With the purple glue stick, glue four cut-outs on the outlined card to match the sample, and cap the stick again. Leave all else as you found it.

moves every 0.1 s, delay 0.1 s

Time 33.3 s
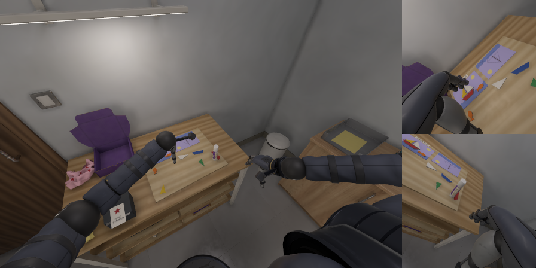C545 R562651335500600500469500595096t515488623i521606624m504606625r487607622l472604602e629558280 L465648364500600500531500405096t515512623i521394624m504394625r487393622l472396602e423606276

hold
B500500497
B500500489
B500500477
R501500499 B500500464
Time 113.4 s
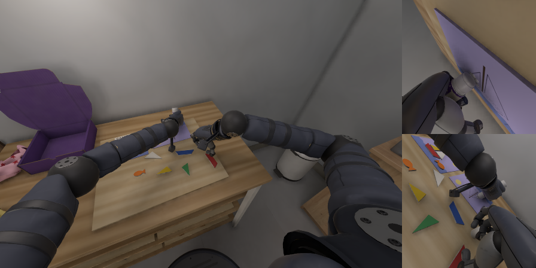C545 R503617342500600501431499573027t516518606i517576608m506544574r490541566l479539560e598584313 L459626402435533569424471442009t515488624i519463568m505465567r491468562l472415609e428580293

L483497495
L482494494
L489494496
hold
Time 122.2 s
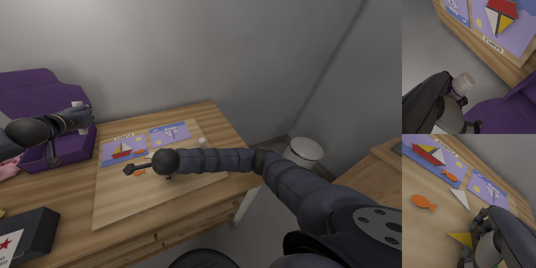C545 R467632329500600500475500597019t517523606i517570608m506544574r490541566l479539560e551602318 L384591361435532569424472442009t515488624i519463568m505465567r491468562l472415609e367554242

Rt500503500i500495500
Rt501504500i501495500
Rt501504500i501495500
Ri500497500
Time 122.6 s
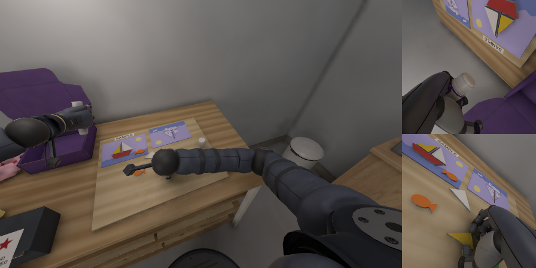C545 R467633329500600500475500597014t517525607i517565608m506544574r490541566l479539560e552603318 L384591361435532569424472442009t515488624i519463568m505465567r491468562l472415609e367554242

Rt500501499i500498499m500500499r500500499l500500499
Rm500500497r500500497l500500497
R500498500
R500495501m500500497r500500497l500500497
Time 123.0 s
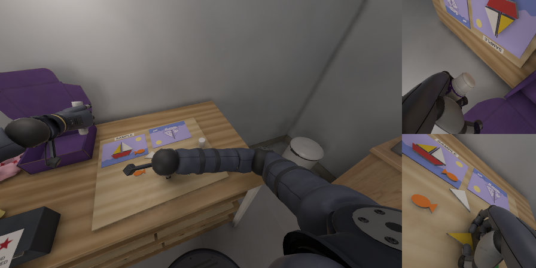C545 R467633329500600500475500597013t517526607i518564608m506544573r490541565l479539559e552603318 L384591361435532569424472442009t515488624i519463568m505465567r491468562l472415609e367554242

R500491507501496500500m500500497r500500497l500501498
R500488516501491500500
R501486532500482500500e521479512
R501485546499473500500e528473514
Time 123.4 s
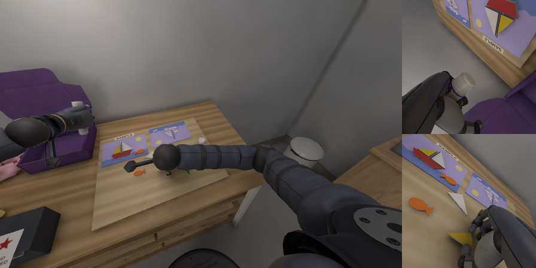C545 R467629333500600501469499595013t517526607i518564608m506544569r490541561l478540556e553600320 L384591361435532569424472442009t515488624i519463568m505465567r491468562l472415609e367554242

R501487556499467500500e528472512 L501500500
R501491559500465501500
R501495559500466501500
R501498556500467501500e499478510
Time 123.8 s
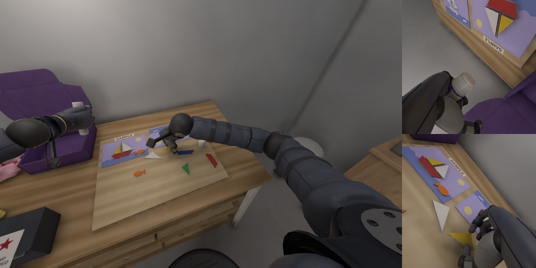C545 R467625354501600500431501572013t517526607i518564608m506544569r490540561l478540555e563590325 L384591361435532569424472442009t515488624i519463568m505465567r491468562l472415609e367554242

R501502553500469501500e488481509
R501506550501472501500
R500509542501476501500
R500510530501482501500
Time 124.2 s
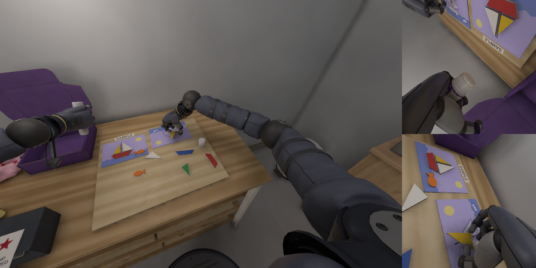C545 R468626377501600499406501535013t517526607i518564608m506544569r490540561l478540555e558582329 L384591361435532569424472442009t515488624i519463568m505465567r491468562l472415609e367554242

R500509518501489501500
R501505508501495500500
hold
hold
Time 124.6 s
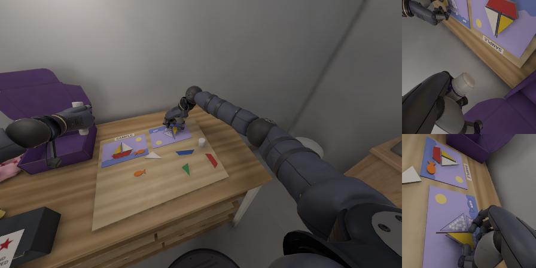C545 R468629386500600500402500517013t517526607i518564608m506544569r490540561l478540555e548581329 L385591361435532569424472442009t515488624i519463568m505465567r491468562l472415609e367554242

hold
R499504500
R499508499
R499508499
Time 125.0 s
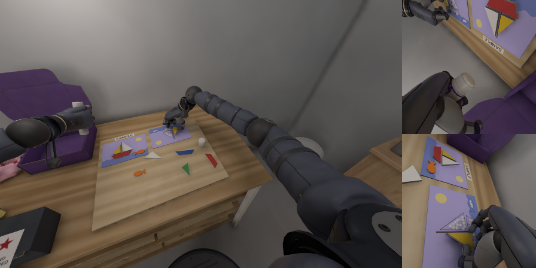C545 R468630386500600500401500517013t517526607i518564608m506544569r490540561l478540555e548581329 L384591361435532569424472442009t515488624i519463568m505465567r491468562l472415609e367554242

R500505500
R500503500
R500503499
hold
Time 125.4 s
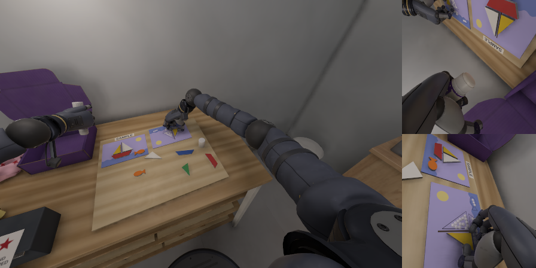C545 R468632386500600501401500517013t517526607i518564608m506544569r490540561l478540555e547582328 L384591361435532569424472442009t515488624i519463568m505465567r491468562l472415609e367554242

R500502499500499500500
hold
R500502500500500500500
Rt499501500m500500499
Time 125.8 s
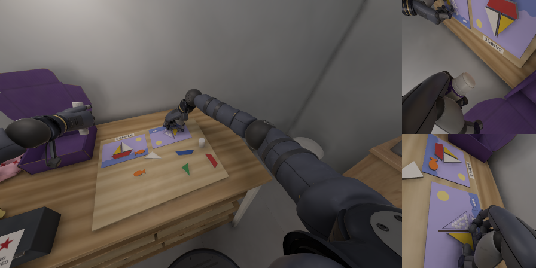C545 R468632386500600501401500516013t517526606i518564608m506544569r490540561l478540555e547583328 L384591361435532569424472442009t515488624i519463568m505465567r491468562l472415609e367554242

R500501500t499500500i500499500m500500499
R500499500t500499500i500501500m500500501
R500497500t500498500i500502500m500500501
R500493499500501500500t500496500i500504500
R498489494500506500500t498490501i498512500m500500502r500500502l500500501
R495488488500512500500t498489504i498514502m500500503l500500502
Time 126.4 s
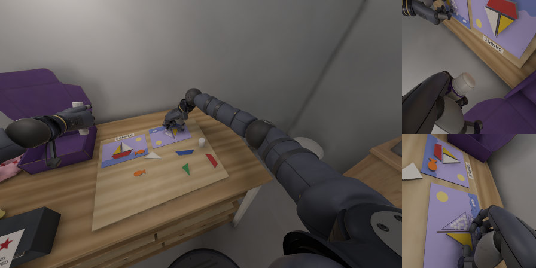C545 R468631386500600501401500517016t517524607i518566608m506544569r490540561l478540555e548582328 L384591361435532569424472442009t515488624i519463568m505465567r491468562l472415609e367554242

R490488480500521500500t498493502i498511502m500500504
R486488473500528500500r500500502l500500502
R483489468500532500500t500499500
R482493467499535501500m500500501r500500502
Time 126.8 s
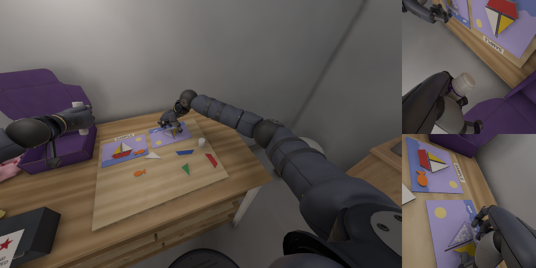C545 R464626378501600501410500544033t515514609i515580610m506544573r490540563l478540558e554582329 L384591361435532569424472442009t515488624i519463568m505465567r491468562l472415609e367554242

R481496466499537501500r500500502l501499501
R480499463500540500500
R479501462500542500500
R479506462500542500500
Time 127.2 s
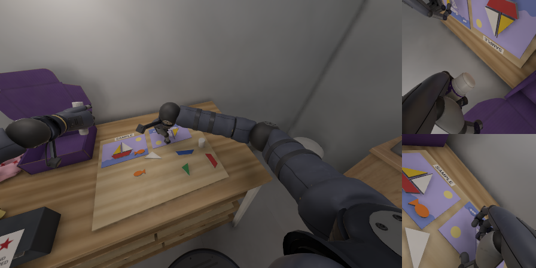C545 R456624363500600500445500584034t515513609i515580610m506544574r490540566l479539559e548585328 L384591361435532569424472442009t515488624i519463568m505465567r491468562l472415609e367554242

R481510465500538500500
R486511475500528500500
R492510484500517500500
R497505493500508499500
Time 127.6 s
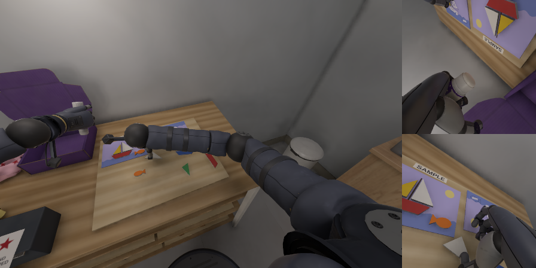C545 R448627349499600501495499600034t515513609i515580610m506544574r491540566l479539559e531590322 L385591361435532569424472442009t515488624i519463568m505465567r491468562l472415609e367554242

hold
hold
R500507500499499500500t501502499i501498498
R500512500t501505497i501495497
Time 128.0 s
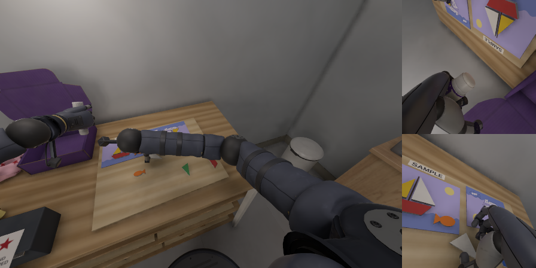C545 R447629348500600501502499600034t515513609i515580610m506544574r491540566l479539559e527591321 L384591361435532569424472442009t515488624i519463568m505465567r491468562l472415609e367554242

R501512499499500500500t501505497i501495498
R500507500t500504498i500496499
R500503500t500505499i500495500
Ri501495500
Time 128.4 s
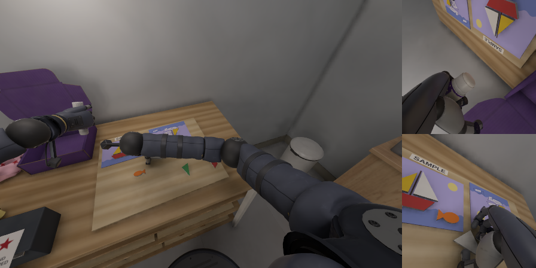C545 R447633347500600499502501600026t516518606i516575608m506544574r491540566l479539559e528593320 L384591361435532569424472442009t515488624i519463568m505465567r491468562l472415609e367554242

Rt501503500i501495500
Rt501502500i501495500
Ri500495500
Rt500498500i500499500
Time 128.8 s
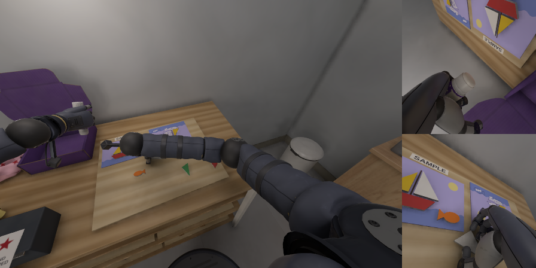C545 R447633347500600499502501600019t517522606i517569608m506544574r491540566l479539559e528593320 L384591361435532569424472442009t515488624i519463568m505465567r491468562l472415609e367554242

Rt499500499i500499499m500500498r500500498l500500499
Rm500500497r500500497l500500498
R500498500t500503500i500497500m500500497l500500497
R501495501i500497500m500500497r499500497
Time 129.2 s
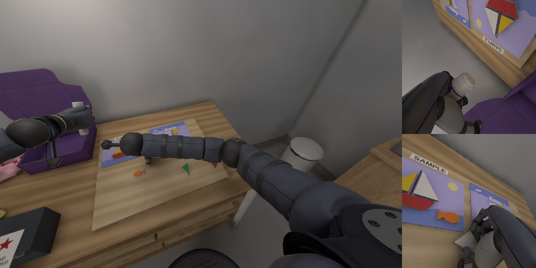C545 R447633347500600499502501600019t516521606i517568607m506544572r491540564l479539558e528593320 L384591361435532569424472442009t515488624i519463568m505465567r491468562l472415609e367554242

R502491505500502500500m500500497l500501498
R504488511500505500500t500502499i500497499r500501498
R508485524500511500500t500502500i500498500
R513484534500516500500t501505501i501496501m500500506r500500505l500499504
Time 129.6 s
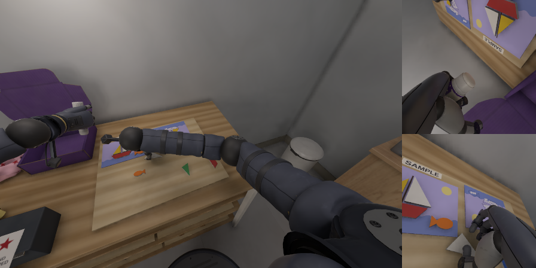C545 R448629351500600499507501600015t517524606i518564607m506544569r490541561l478540555e527592320 L384591361435532569424472442009t515488624i519463568m505465567r491468562l472415609e367554242

R510490525500512500500t501504501i500496501m500500506
R504496509t501504500i501495500
Rt500504500i500495500r500500501
R500500500500500500500t500504500i501495500
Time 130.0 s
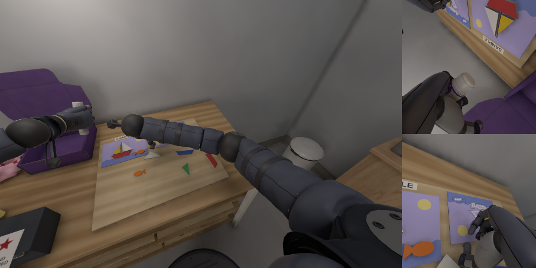C545 R452625359500600499520501598007t518529607i518559608m506543574r490540566l478539559e526588321 L384591361435532569424472442009t515488624i519463568m505465567r491468562l472415609e367554242

R500500500t500504500i500495500
Rt500504500i501495500
Rt500504500i500495500
Rt500504499
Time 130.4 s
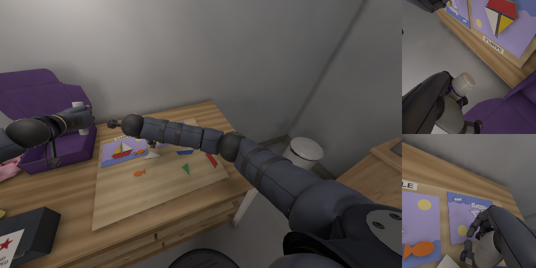C545 R451625359500600499521501598000t517534607i519553608m506543574r490540566l478539559e526588321 L384591361435532569424472442009t515488624i519463568m505465567r491468562l472415609e367554242

R499498497500498500500t500494499i498512499
R497493493500494500500t499485500i497522499
R494493486500486500500t498478503i497526502
R490500477501477500500
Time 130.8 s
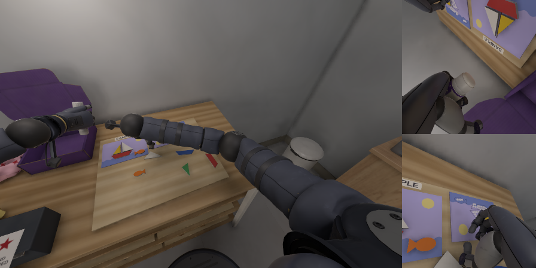C545 R451624357500600499514501599015t517526607i517568608m506544574r490540566l478539559e526588322 L384591361435532569424472442009t515488624i519463568m505465567r491468562l472415609e367554242

R489508474501475500500i499508502
R491514480500481500500
R494513488500489500500
R498508495
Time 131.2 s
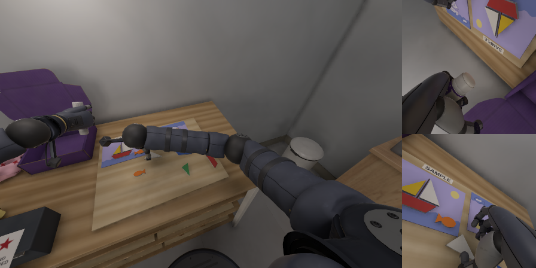C545 R446627348500600500484500599033t516514609i516580610m506544574r490540566l478539559e530591322 L384591361435532569424472442009t515488624i519463568m505465567r491468562l472415609e367554242

hold
hold
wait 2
R500505501t501505497i501496497
R500511501500500501500
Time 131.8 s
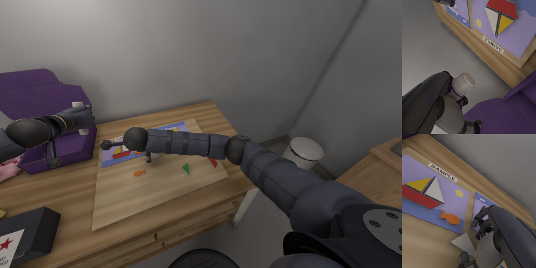C545 R446629348500600500482500598033t516514609i516580610m506544574r490540566l478539559e531592321 L384591361435532569424472442009t515488624i519463568m505465567r491468562l472415609e367554242

R500511500i500496498
R501507500t500505500i500495500
Rt500504500i500495500
R500501499i500495500
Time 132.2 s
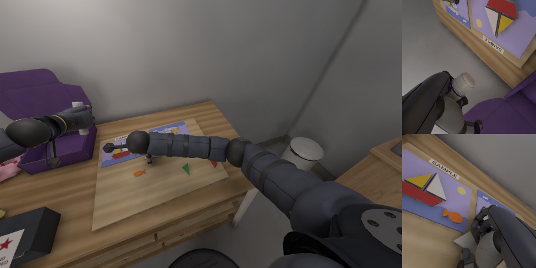C545 R446633348500600500482500598023t516520607i516573608m506544574r490540566l478539559e532594321 L384591361435532569424472442009t515488624i519463568m505465567r491468562l472415609e367554242

Rt501502500i501495500
Ri501495500
Rt500501500i501495500
Rt500500499i500499499
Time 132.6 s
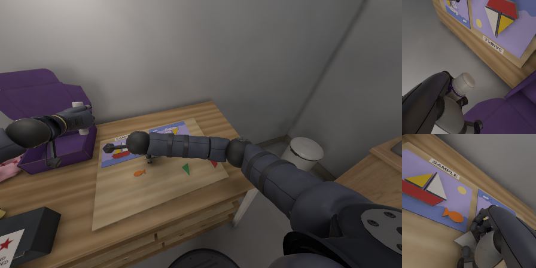C545 R446633348500600500482500598019t517522607i517569608m506544574r490540566l478539559e532594321 L384591361435532569424472442009t515488624i519463568m505465567r491468562l472415609e367554242

R500500500t500502499i500499499m500500498r500500498l501500498
Rm500500497r500500497
R500497500t500503499i500497499m500500497r500500497l501500497e500495503
R500494501m500500497r500500497
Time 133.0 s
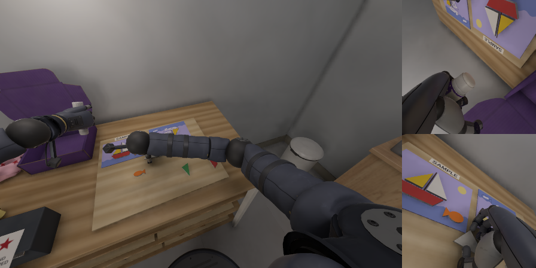C545 R446633348500600500482500598018t517523607i517569608m506544572r490540564l479539558e532594321 L384591361435532569424472442009t515488624i519463568m505465567r491468562l472415609e367554242

R502491505500503500500i501496499m500500497l500501498
R505489511500507500500r500501498
R510485524500515500500
R515483536500523500500
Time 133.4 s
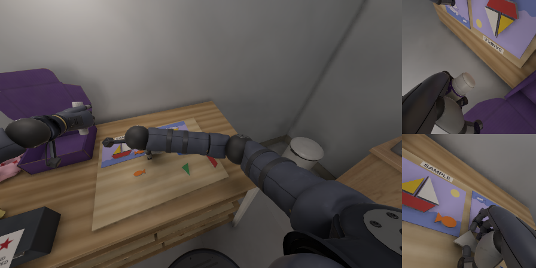C545 R447629351500600500489500599018t517524607i517569608m506544569r490541561l479540555e531591322 L384591361435532569424472442009t515488624i519463568m505465567r491468562l472415609e367554242

R519487545500529500500
R520494549500531500500
R520503547500530500500
R517509541500527500500e479483498
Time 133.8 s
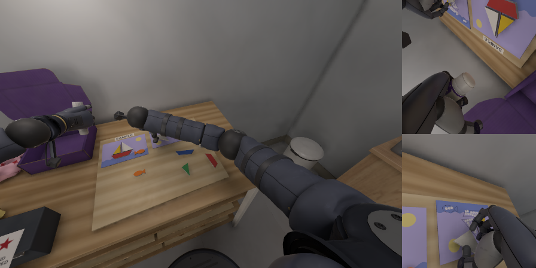C545 R454624368499600500525500597018t517524607i517569608m506544569r490541561l479540555e526586322 L384591361435532569424472442009t515488624i519463568m505465567r491468562l472415609e367554242

R513512529500520499500e483481499
R508509518501512500500e489486500
R504505508501505500500e495494500
hold
